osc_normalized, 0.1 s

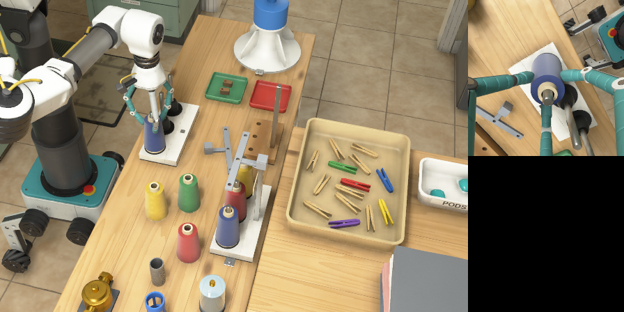R 400 -191 116, 0 0 -100, -46 89 0, 39, tips 0 -24 199, 23 14 199, -22 14 199. Base. Camera 779 -1216 1214, -10 65 -75, 98 19 3

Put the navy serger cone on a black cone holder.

[0.002, 0.001, -0.006, 0.000, 0.000, 0.000, 0.72, 0.000, -0.022, 0.001, 0.030, 0.019, 0.010, -0.030, 0.016, 0.010, 0.000, 0.000, 0.000]
